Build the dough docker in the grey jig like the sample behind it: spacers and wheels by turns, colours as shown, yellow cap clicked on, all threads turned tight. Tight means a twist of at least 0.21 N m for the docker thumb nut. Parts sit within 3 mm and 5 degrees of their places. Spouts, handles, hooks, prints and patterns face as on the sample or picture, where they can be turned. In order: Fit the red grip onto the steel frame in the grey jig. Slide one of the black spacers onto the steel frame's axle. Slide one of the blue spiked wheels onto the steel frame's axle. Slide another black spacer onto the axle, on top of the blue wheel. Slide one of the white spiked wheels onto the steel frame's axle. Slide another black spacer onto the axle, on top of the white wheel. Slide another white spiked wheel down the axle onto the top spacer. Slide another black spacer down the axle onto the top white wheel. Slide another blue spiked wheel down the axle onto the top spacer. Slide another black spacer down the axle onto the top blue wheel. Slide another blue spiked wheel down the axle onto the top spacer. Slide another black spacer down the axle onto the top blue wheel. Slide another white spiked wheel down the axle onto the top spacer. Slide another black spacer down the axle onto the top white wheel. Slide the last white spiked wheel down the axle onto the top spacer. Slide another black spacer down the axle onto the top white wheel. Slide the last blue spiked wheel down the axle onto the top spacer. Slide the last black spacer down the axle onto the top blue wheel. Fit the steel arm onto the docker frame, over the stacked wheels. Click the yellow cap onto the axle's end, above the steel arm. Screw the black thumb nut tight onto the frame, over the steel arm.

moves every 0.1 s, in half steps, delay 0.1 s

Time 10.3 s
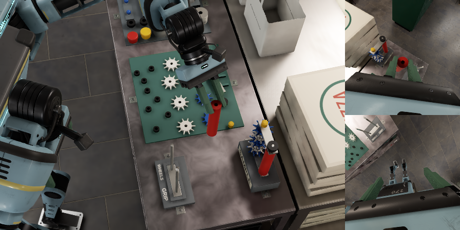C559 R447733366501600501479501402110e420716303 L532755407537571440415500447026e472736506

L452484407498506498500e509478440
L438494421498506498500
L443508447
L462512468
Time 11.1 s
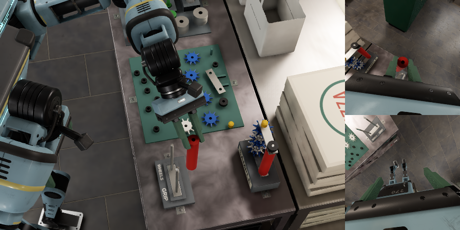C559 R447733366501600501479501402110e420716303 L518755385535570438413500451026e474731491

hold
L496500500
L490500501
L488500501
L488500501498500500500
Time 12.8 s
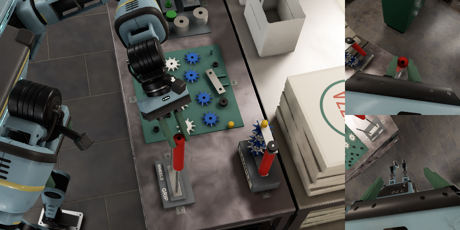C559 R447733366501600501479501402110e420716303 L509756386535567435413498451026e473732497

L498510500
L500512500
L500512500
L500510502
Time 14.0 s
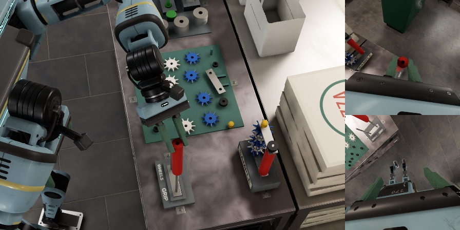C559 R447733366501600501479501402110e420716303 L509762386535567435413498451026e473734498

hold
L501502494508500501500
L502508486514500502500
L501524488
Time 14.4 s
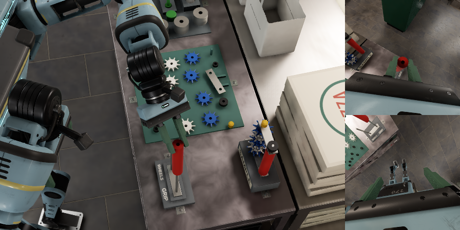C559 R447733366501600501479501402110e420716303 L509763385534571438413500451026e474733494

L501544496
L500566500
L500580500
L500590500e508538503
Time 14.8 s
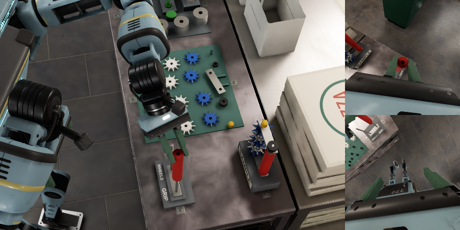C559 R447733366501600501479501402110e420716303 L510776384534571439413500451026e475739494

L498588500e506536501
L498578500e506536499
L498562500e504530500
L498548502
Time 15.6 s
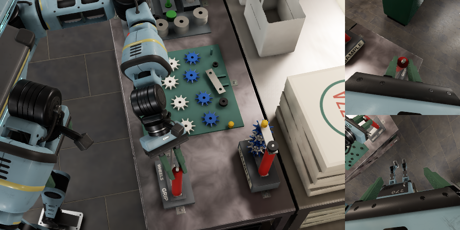C559 R447733366501600501479501402110e420716303 L510797384534571439413500451026e477748494

hold
L500500500500500500511
hold
hold
hold
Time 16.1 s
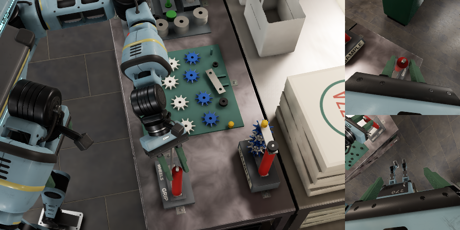C559 R447733366501600501479501402110e420716303 L510797384534571439413500451037e477748494

L500488500
L500468500
L499444508
L495432525502500502500
L488442552504500503500
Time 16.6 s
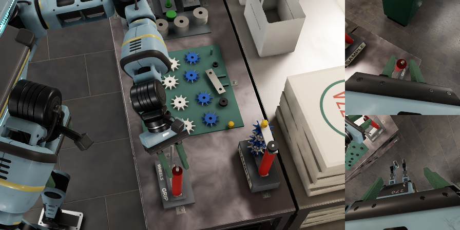C559 R447733365501600501479501402110e420716303 L509788386534571439413500451037e476743496

L482472581506500503500e476476569
L478496599506500503500e470488584
L476502604507500505500
L475518596507500505500
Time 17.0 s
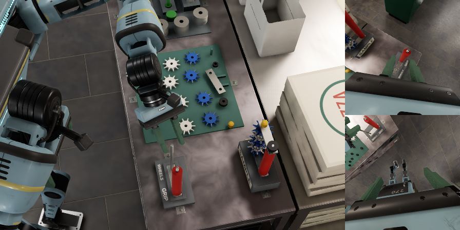C559 R447733366501600501479501402110e420716303 L506783401533574442413500451037e471740508

L478540585506500503500
L481568571509500505500
L483584559509500505500e479530541
L484592550507500505500e482532532
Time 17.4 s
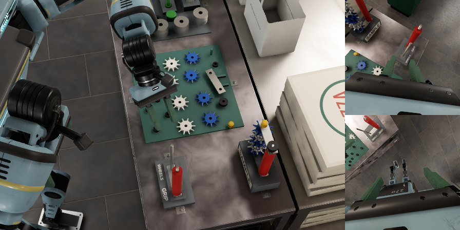C559 R446733366501600501479501402110e420716303 L501793421531579446413500451037e463746526

L484594546506500503500e483536528
L484592546506500503500e483536526
L484590546506500503500
L485578542506500503500
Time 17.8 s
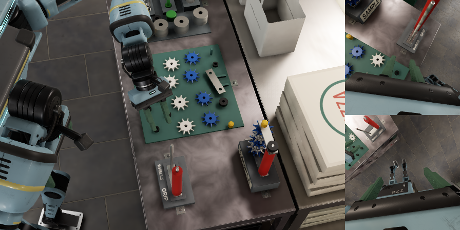C559 R447733366501600501479501402110e420716303 L498811430529582450413500450037e461752530

L488556534504500503500
L495532521502500502500
L497514508
hold
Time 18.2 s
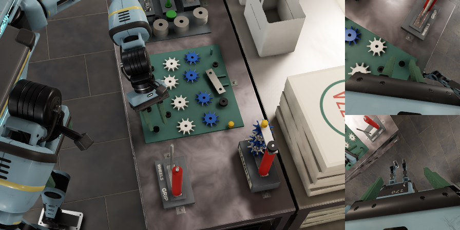C559 R447733366501600501479501402110e420716303 L496823437527584452413500451037e458757534

hold
L500512498500500500492
L498524496
L498526496
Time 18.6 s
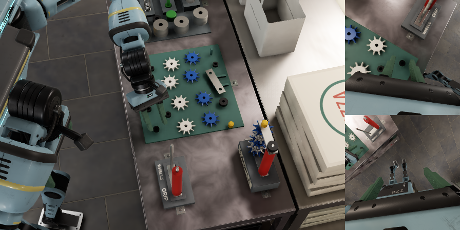C559 R447733366501600501479501402110e420716303 L495826437527584452413500451031e458759534

L498520498
hold
L500504500
hold
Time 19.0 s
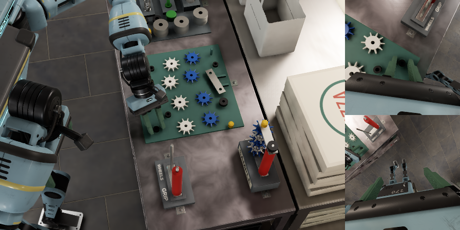C559 R447733366501600501479501402110e420716303 L495829436527584452413500451029e458760533

hold
L500500500500500500471
hold
hold
hold
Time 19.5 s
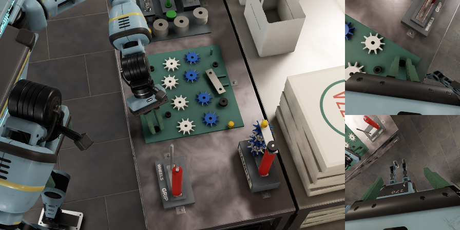C559 R447733366501600501479501402110e420716303 L495829436527584452413500451018e458760533

L500496500
L500478500e500482500
L501454496
L504430483
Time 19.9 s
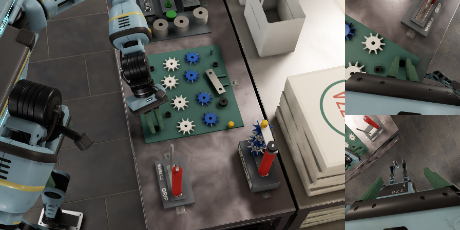C559 R447733366501600501479501402110e420716303 L495827436527584452413500451018e458759533

L508414471
L511406458
L512408452e525454461
L514410448e525450459
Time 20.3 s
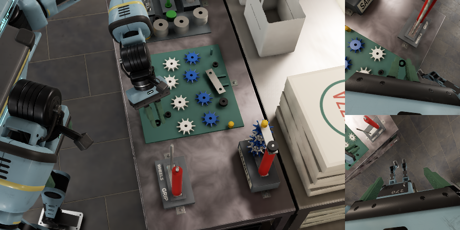C559 R447733366501600501479501402110e420716303 L496810431527584452413500451018e460752530

L514412448e524454453
L517416443e524456449
L520424437
L529446424
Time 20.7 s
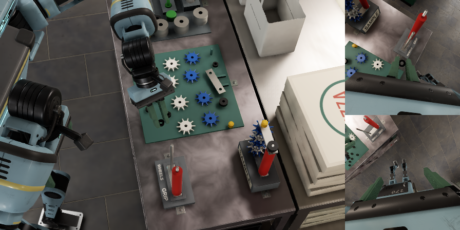C559 R447733366501600501479501402110e420716303 L499791419527584452413500451018e466742521

L532474419
L526502436
L517516462
L508516485
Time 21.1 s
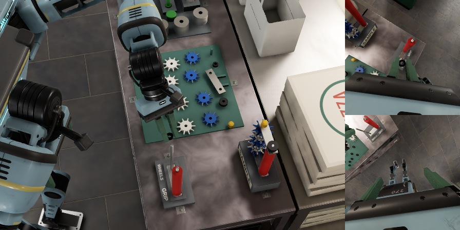C559 R447733365501600501479501402110e420716303 L506785403526584453413500451018e473739504

hold
hold
hold
L498502498
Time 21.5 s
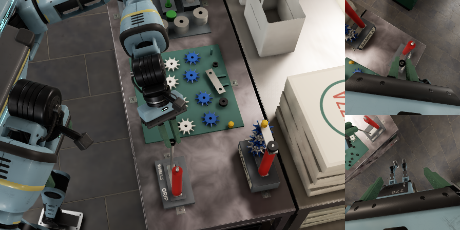C559 R447733366501600501479501402110e420716303 L506786402527584452413500451018e473739503

L498504498
L498506498
L500506498
L500510500
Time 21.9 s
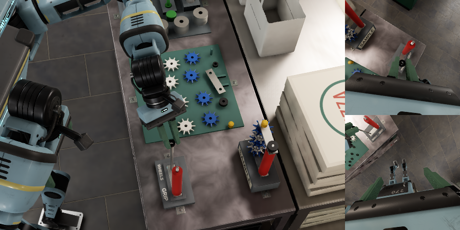C559 R447733366501600501479501402110e420716303 L506787402527584452413500451018e473739503

L500514500
L500526500
L500542500e504512498
L500564500
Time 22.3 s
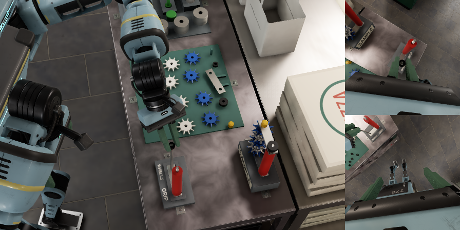C559 R447733366501600501479501402110e420716303 L506793402527584452413500451018e474741503

L500578500
L500586500
L498588500
L498586500e505540491
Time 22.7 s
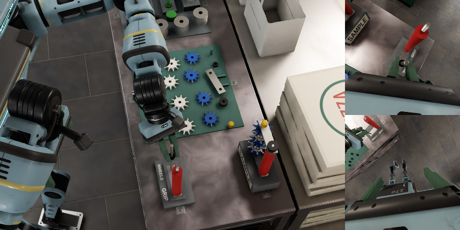C559 R447733366501600501479501402110e420716303 L506811402527584452413500451018e475750502

L500582500e505536489
L500566502
L498548502
L498520500
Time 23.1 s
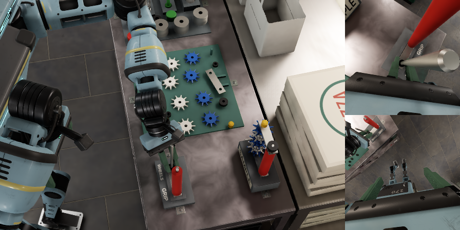C559 R447733366501600501479501402110e420716303 L506825402527584452413500451018e476757501

L498506500502500500500
hold
hold
L498500500500500500540
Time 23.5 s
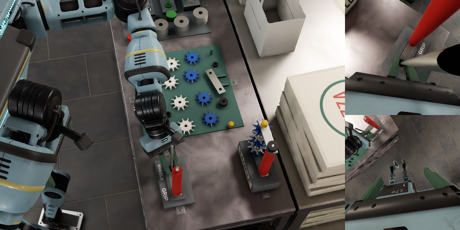C559 R447733366501600501479501402110e420716303 L506826402527584453413500450018e476758500

L498500500500500500540
L500500500500500500540
L502498500500500500529
hold
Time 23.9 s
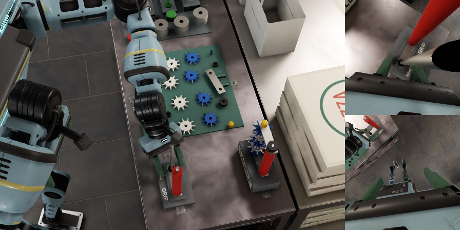C559 R447733366501600501479501402110e420716303 L506826402527584453413500451067e476758500

hold
L498498502
L490490517
L480480537
L469478562500502500500
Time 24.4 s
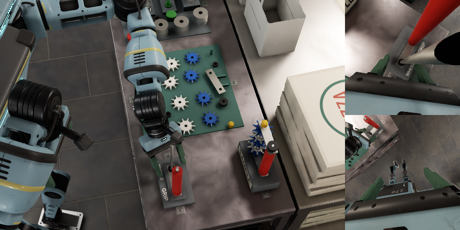C559 R447733365501600501479501402110e420716303 L505825403527584453413500451068e476757502

L472482580500504502500
L506488584500506502500e465486575
L547496575500508500500e471488556
L573502568500508500500e480496535
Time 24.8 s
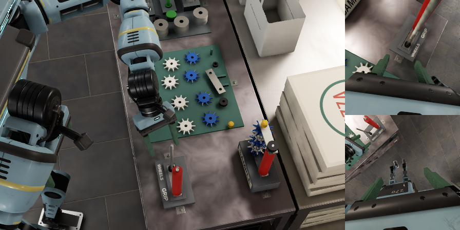C559 R446733366501600501479501402110e420716303 L502821418526584452412500453068e469755517

L582504562500506502500
L584502560500506500500
L584502560500508500500
L582504560500508500500
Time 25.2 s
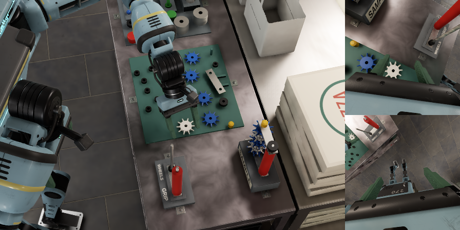C559 R447733366501600501479501402110e420716303 L521822434523584451409500458068e466756523

L578506557500508500500
L560512545
L540512529500504498500
L520508514
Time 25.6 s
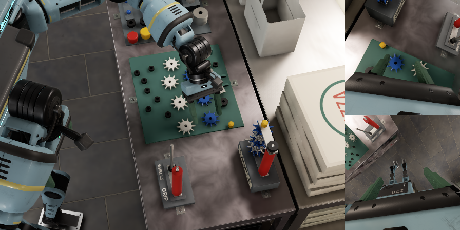C559 R447733366501600501479501402110e420716303 L535823445520584450408499462068e467760521

hold
hold
hold
L500514498
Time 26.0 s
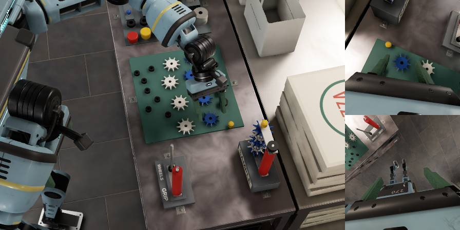C559 R447733366501600501479501402110e420716303 L537824446521584449407500463068e467761521

L500526496
L500528496
L500518498
L500510500
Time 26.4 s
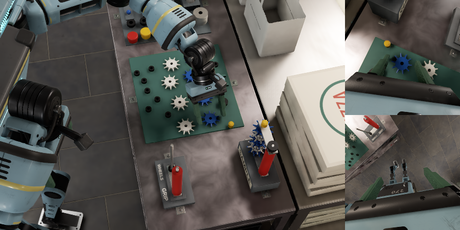C559 R447733366501600501479501402110e420716303 L537828445521584450407500462068e467763520

hold
hold
L500500500500500502460
L500500500500500502460
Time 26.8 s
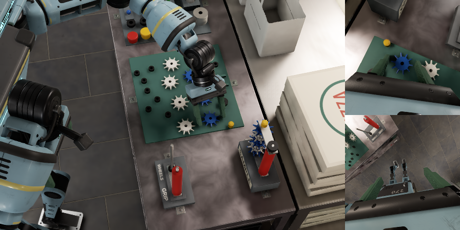C559 R447733366501600501479501402110e420716303 L537829445521584449407500463068e467763520

L500502500500500500460
L500502500500500500490
L500490498500500500490
L498468498500500500490
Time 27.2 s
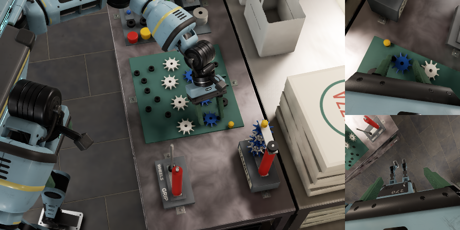C559 R447733366501600501479501402110e420716303 L537829445520584450407500463057e467763520

L491442489500498500500e497464508
L473426473500496500500
L457420459500494500500
L448424452500494500500
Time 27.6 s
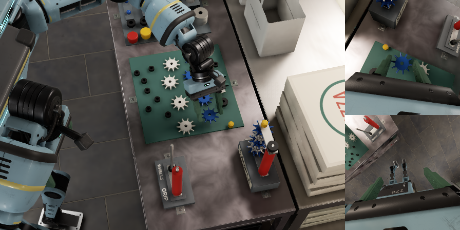C559 R447733366501600501479501402110e420716303 L534818442521584450408500461057e467757522

L445430446500494500500
L443432445500494500500
L443430445500494500500
L443430445500494500500e502452484
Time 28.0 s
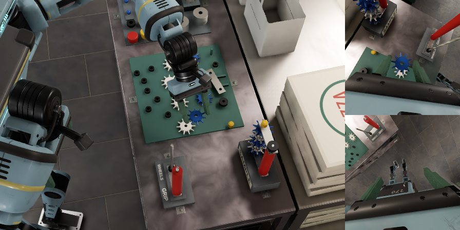C559 R447733366501600501479501402110e420716303 L521801430524584451410500456057e466746521

L447432442500494502500e505450475
L448436436500494502500e510452463
L456450425500496500500e516462450
L471468413500496500500e523468429
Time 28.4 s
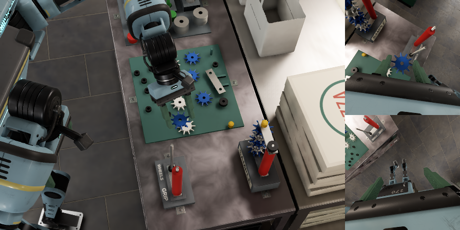C559 R447733366501600501479501402110e420716303 L510788419526584452412500453057e467738517

L486492419e524482431
L495512442
L498516470
L499510492
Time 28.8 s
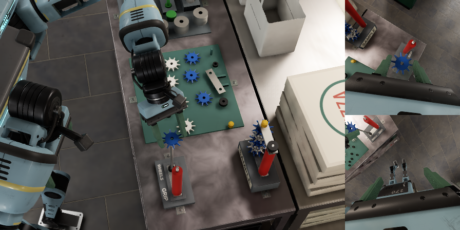C559 R447733365501600501479501402110e420716303 L506786402526584453413500451057e472734502

hold
hold
hold
L500502498
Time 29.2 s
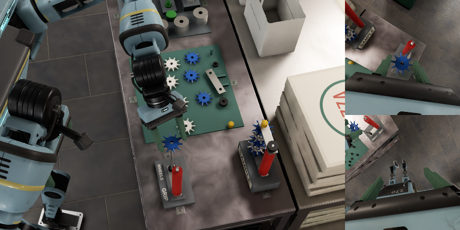C559 R447733366501600501479501402110e420716303 L506787402526584452413500451057e472734502

hold
L500504500
L500506500
L500508500
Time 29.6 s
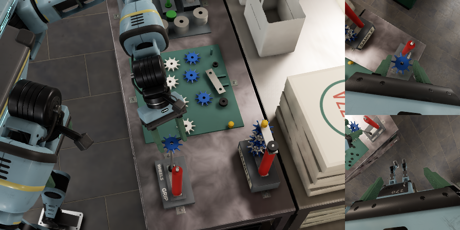C559 R447733366501600501479501402110e420716303 L506787402526584453413500451057e472735502

L500512500
L500524500
L500544500
L500560500
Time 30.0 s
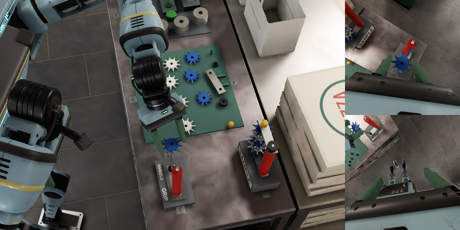C559 R446733366501600501479501402110e420716303 L506790402526584452413500451057e473736502

L500574500
L500582500e509534493
L500584500e509534489
L500582500e507538491
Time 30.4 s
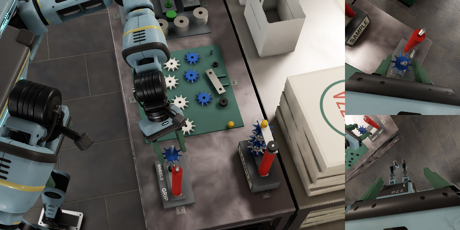C559 R447733366501600501479501402110e420716303 L506807401526584452413499451057e475745501

L500578500e507540491
L498562502
L500544502
L500520500
